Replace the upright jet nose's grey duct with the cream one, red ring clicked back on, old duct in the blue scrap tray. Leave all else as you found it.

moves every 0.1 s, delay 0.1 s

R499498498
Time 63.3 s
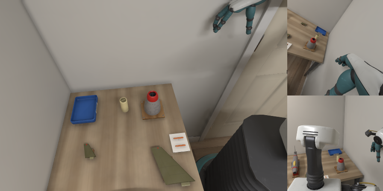C549 R584582398500600500402500521096t515488623i521606624m504606625r487607622l472604602e684559408

hold
Ri501500500r500489501l500498501
Ri502500500m501500500r500458494l502476507
Ri502500500m502500500r502437467l506446496
Rm502500500r503451448l507440468
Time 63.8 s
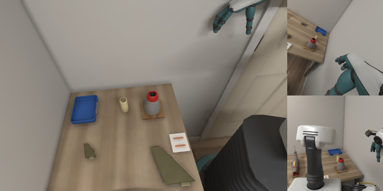C549 R584582398500600500402500521096t515488623i523605624m505606625r487576620l473588608e683559408

Rl505463455
Rl501490465
Rl500500486
Rr500500495l500501494
B499503504
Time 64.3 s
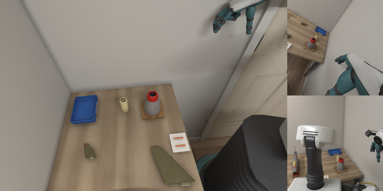C549 R584582398500600500402500521096t515488623i523606624m506606625r490540570l478538562e684559408

B496512514
B491525528
B487536541
B483545551
B481550557
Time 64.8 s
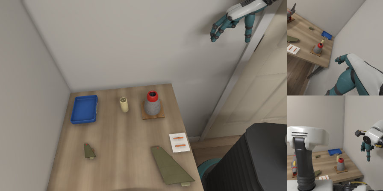C549 R577583381500600500401500512096t515488623i523606624m506606625r490540566l479539560e678558400

B480552559
B481549557
B483544552
B486538545
B490528533
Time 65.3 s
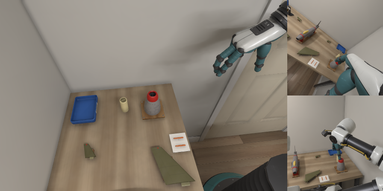C549 R568582335500600500401500489096t515488623i523606624m506606625r490540566l479539560e659560376

B494515518
hold
hold
hold
hold
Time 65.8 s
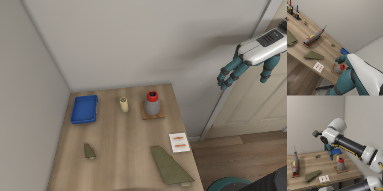C549 R568582330500600500401500486096t515488623i523606624m506606625r490540566l479539560e657560373

hold
hold
hold
hold
hold
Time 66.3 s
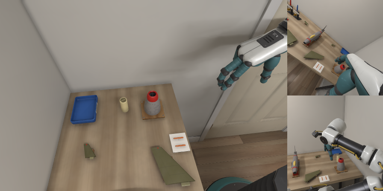C549 R568582329500600500401500486096t515488623i523606624m506606625r490540566l479539560e658559372

hold
R485498500499499500500i500499501
R470499503497499499500i500497501
R462501506496499499500t500510503i500492503m500495501r500500499l500500499
R463502507497499500500t500504501i501498500m500496500r500501500l501500500
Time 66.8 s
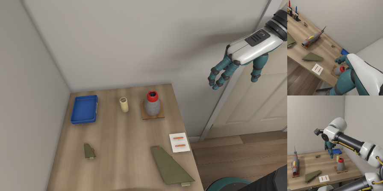C549 R560583330501600497401501485096t515488623i523602626m506606625r490540566l479539560e654557372

R470502506497499501500t500515503i500494501m500492500r500500499l500500499
R476502505t500500499i500501499m500497500r500500501l500500501
R474505508499500501500t500507501i500497500m500497500r500500499l500500499
R467509512499501500500t500496499i500502499m500501500r499500500l500500501
R460515516498501500500t500504501i500498501m500496500r500500499l500500499
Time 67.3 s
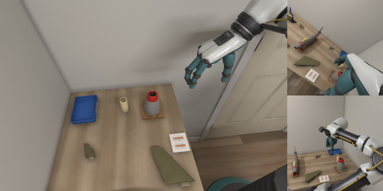C549 R544586335501600493401500484084t515499625i523597626m506599626r490540566l479539559e644552371

R457519520t500499499i500498500r500500501l500500501
R459523523500502501500t500512501i500494501m500494500r500500499l501500499
R461525525501502501500t500499499i500499499m500497500r500500501l501500501
R465527526502502501500m500500499
R468528527504502501500t500510500i500496500m500493499r500500499l500500499
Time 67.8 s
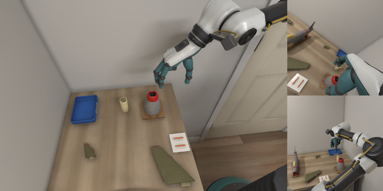C549 R523598346501600492401500487076t515503625i523594626m506593626r490540566l479539559e628550370

R471531529504502501500t500501500i500497500m500498500r500501500l499500500
R474532529505502501500t500511500i500494500m500493500r500500498l500500499
R480536526504502501500t500496499i500499499m500501500r500500501l500500501
R485538521504502501500t500507500i500497500m500495500r500500499l501500500
R492534511t500494499i500502500m500503500r500500501l500500501
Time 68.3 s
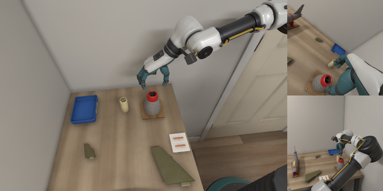C549 R509617361501600498401501490066t515508625i523589625m506589625r490540566l479539559e614554369

R497527504
R501515499
hold
hold
hold
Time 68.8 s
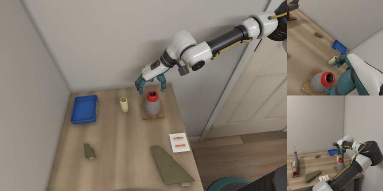C549 R507627364500600500400500491072t515503624i523591626m506591625r490540566l478539560e611562373

hold
hold
R502497499
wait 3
R503502499t500504500m500498500
R503506500t500514500i500495500m500494500r500500498l501500498
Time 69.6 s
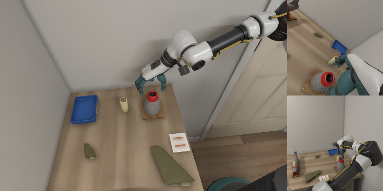C549 R507627363500600500400500491072t515503624i523591626m506591625r490540566l478539560e611562373

R503509500t500504500i500496500m500495500r499500500l501500500
R503510500t500501500i500496500r500500501
R503512500t500497500i500498500m500499500r500500501l500500501
R502513500
R502514499
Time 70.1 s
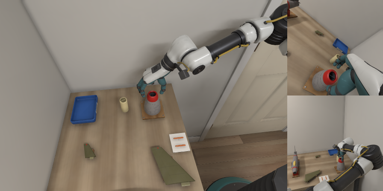C549 R508632364500600500400500491061t515509624i523586626m506586625r490540566l479539560e612567376

R501513499
R501508499
hold
hold
Rt500505500i500496500m500495500
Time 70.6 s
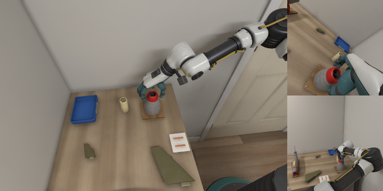C549 R508638364500600500400500491061t515509624i523585626m506585625r490540566l479539560e611571377

hold
Rt500505500i500496500m500495500
Rt500504500i500495500m500495500
Rt500504500i500495500m500495500
Rt500504500i500495500m500495500
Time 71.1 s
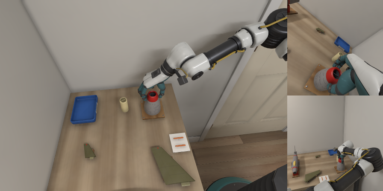C549 R508638364500600500400500491048t515515624i523578626m506578625r490540566l479539560e611571377

Rt500499500i500495500m501500500
Rt500508499i500496499m500496499
Rt502528493i499487497m500487496r500500497l500500498
Rt504545484i498479494m499479492l501500497
Rt505548480i498476493m499476491r500500497
Rt505548480i498474493m499475491r500500497l501501497
Rr500500497
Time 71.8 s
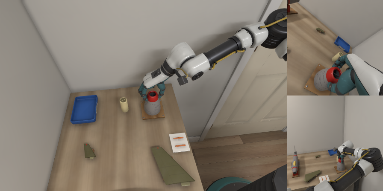C549 R508638364500600500400500491042t516518624i524575625m506576625r490540563l479539557e611571377

Rm500475491r500500497l500500498
Rr500500497l500500498
R502497499
R502493499t504548479r500501497l500501498
R502489498
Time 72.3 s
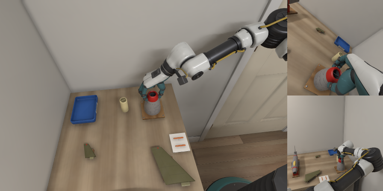C549 R508638364500600500400500491042t516518624i525575625m506576625r490540559l479540554e611571377

R501483498
R502478498r500501499l500501499
R502479499
R502479499
R501485499r499501499l500501499
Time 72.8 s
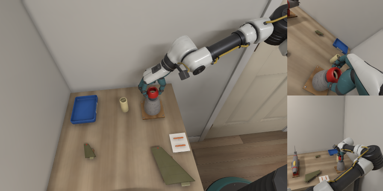C549 R508629364500600500400500491042t516518624i525574625m506576625r490541557l478541552e612565375

hold
hold
hold
R501499484t504543484i496478494m500477492r500501500
R499498467t504539486i496480495m500479493
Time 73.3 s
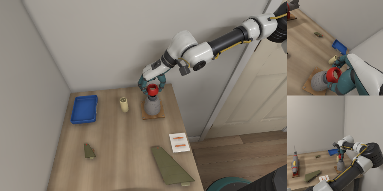C549 R508627364500600500400500491042t516518624i525574625m506576625r490542556l478542551e612564374

R498498452501500500500t503536488i497482496m500480494
R497501446t503534489i497483496m499482494
R497514449t502533490
R498530458t502531491i498484496m500483495
R500544473
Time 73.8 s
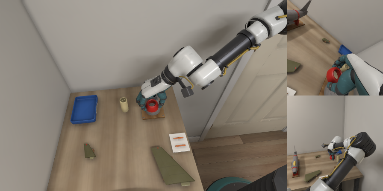C549 R506630342500600501400501491042t516518624i523575625m505576625r490543556l478542551e604551363

R501551486t502530492
R501549494i498485497m500484495
R501541498
R501529499
R501518499t501523495i498489498m500488497
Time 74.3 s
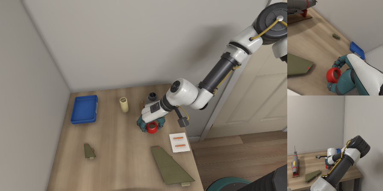C549 R506654334501600501400501491043t516517624i524574625m506576625r490543556l478542551e593561364

R501507499t500508499i499496499m500496499
Rt500499500i500501500m500501500
Rt500497500i500503500m500503500
Rt500496500i500505500m500505500
Rt500490500i500512500m500512500r500498503l501498503
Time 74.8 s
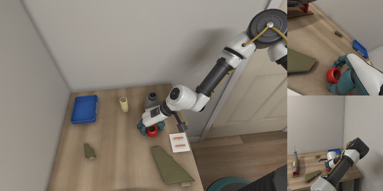C549 R506659334500600500400500491047t516515624i524576625m506578625r490543556l478542551e591564364

Rt500493500i500508500m500507500r500498506l501497504
Rt499497500m500503500r500500505l500499503
Rr500500503l500499502
Rr500500502l500500502
Rr500500502
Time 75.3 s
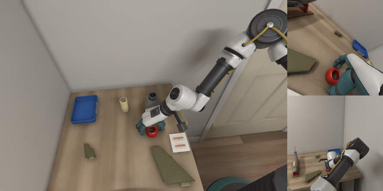C549 R506659334500600500400500491063t515508625i524585625m506586625r490541562l478540555e591564364

Rr500500502l500500502
Rr500500502
R501496499l501500502
R501482499r500500502
R501466499i500499500r500499502l501499502
R501452499t500506500i499497500m500497500r500499500l500500501
R502444500t500503500i500498500r500499500l500500501
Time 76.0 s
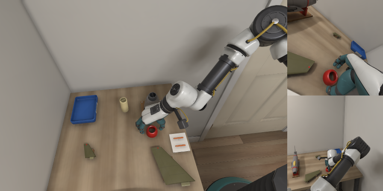C549 R506653334500600500400500491063t515508625i524585625m506586625r490541566l479539559e594561364

R502443505t500506500i500497500m500497500l500500499
R502445513t500502500i500497500m500497500l501500500
R503461530t500505499i500497500m500497499
R505479545t500502500i500497500m500496500l500500501
R506494555t500505500i500497500m500497500l500500499
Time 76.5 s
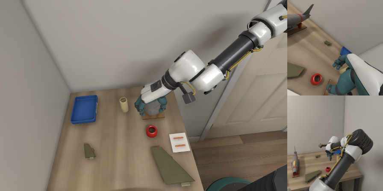C549 R507626343500600500400500491050t515515624i524580625m506580625r490540566l479539559e607552365

R506502553t500501500i500497500m500497500l500500501
R505513539t500506500i500497500l500500499
R503522523t500499500i500499500m501500500l500500501
R502524509m500499500
R501520502
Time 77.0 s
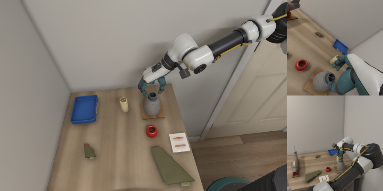C549 R508631363500600500400500491043t515519624i524577625m506577625r490540566l478539559e611566375

R501510499t500499500
hold
hold
Rt500505500i500495500m500495500
hold
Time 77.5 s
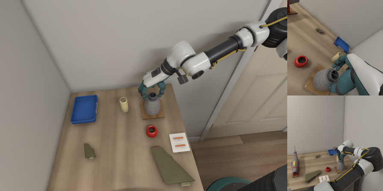C549 R508637364500600500400500491045t515517624i524577625m506576625r490540566l478539560e611570377

Rt500505500i500495500m500495500
Rt500504500i500495500m500495500
Rt500504500i500495500m500495500
Rt500504500i500495500m500495500
Rt500499500i500495500m500501500
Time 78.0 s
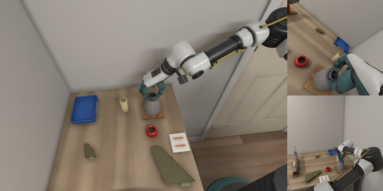C549 R508637364500600500400500491030t515523625i524568625m506568625r490540566l478539560e611570377

Rt500502500i500499500m500499500
Rt500510498i499497499m500496498r500500499l501500499
Rt501516496i499494498m500492497r500500497l501500497
Rt501513497m500494498
Rt501514497i499493498m500493498r500500497l501500497
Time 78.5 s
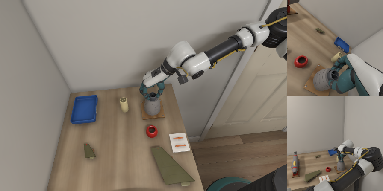C549 R508637364500600500400500491027t515525624i524567625m506568625r490540564l479539558e611570377

Rt501513497r500500497l501500497
hold
Rr500500497l500500498
R502497499
R502488499r500501497l500500498
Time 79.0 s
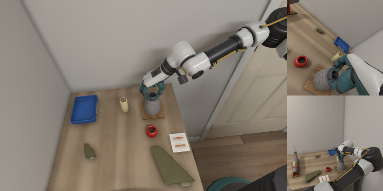C549 R508636364500600500400500491027t515525624i524566625m506567625r490540560l479539554e611570377

R502478499
R502471498
R502469498r499501499l500501499
R501468499
R501467500
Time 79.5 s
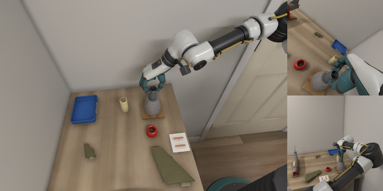C549 R508625364500600500400500491027t515525624i524567625m506567625r490541557l479540552e612564374

R501470499r500501499l500501499
R502477499
R502487499
Rt502514497r500502499l500501499
R501498499
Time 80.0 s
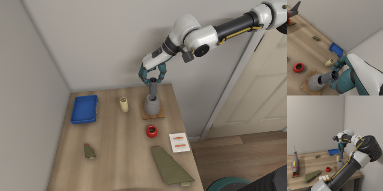C549 R508614364500600500400500491027t515525624i524567625m506567625r490542556l478541551e613554369

hold
hold
B500499501
B504493509
B511481524
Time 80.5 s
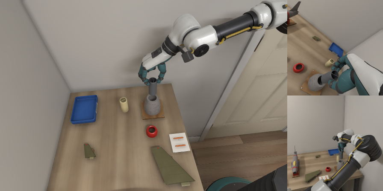C549 R508614364500600500400500491027t515525624i524567625m506567625r490543555l478542550e612554369

B519468542
B525458555
B529452563
B531449567
B529452564
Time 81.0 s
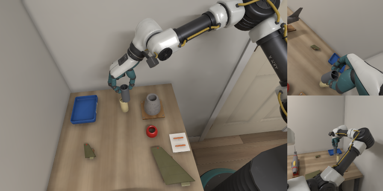C549 R476615354500600500404500473027t515525624i524567625m506567625r490543555l478542550e582554376

B525459555
B519468543
B512480527
hold
hold
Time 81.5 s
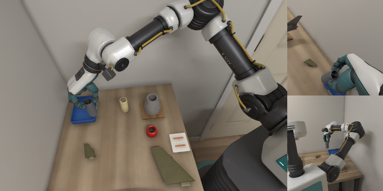C549 R449615339500600501409501458027t515525624i524567625m506567625r490543555l478542550e547553379

hold
hold
hold
hold
hold
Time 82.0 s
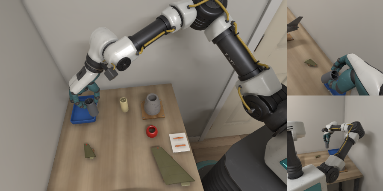C549 R450614339500600500409500458027t515525624i524567625m506567625r490543555l478542550e547554378

hold
hold
hold
R494503508500503500500
R485507516500507500500
